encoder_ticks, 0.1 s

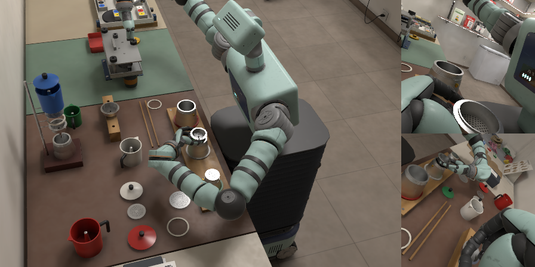R joints 104 98 -66 92 -74 108 87, 470 -332 257, 0 0 -100, 9 100 0, 0, tips 14 33 90, 16 42 91, 5 36 58. L joints 69 61 -60 111 -54 87 142, 315 85 98, -94 -8 -33, -8 100 -4, 27, tips 12 -14 104, 12 -70 105, 6 -38 53. Torso joints 148. Base. Camera 655 1101 1177, -23 -67 -70, -96 28 4
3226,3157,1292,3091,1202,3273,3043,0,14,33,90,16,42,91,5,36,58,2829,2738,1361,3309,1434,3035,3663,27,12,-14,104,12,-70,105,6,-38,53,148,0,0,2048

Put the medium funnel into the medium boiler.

3226,3157,1292,3092,1202,3273,3043,0,14,34,89,17,40,90,5,36,58,2826,2736,1358,3306,1430,3035,3659,13,13,-33,101,14,-52,103,6,-37,53,148,0,0,2048
